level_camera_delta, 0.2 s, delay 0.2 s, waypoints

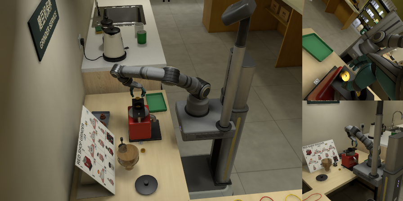R -95 1015 1331, 0 100 0, 100 0 10, 42, tips 12 12 104, 21 66 105, 5 67 105. Base. Camera 1252, -1 62 78, 100 1 0

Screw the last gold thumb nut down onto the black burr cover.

R500494500500381499500t499499500i500500500m500500500 B501500500
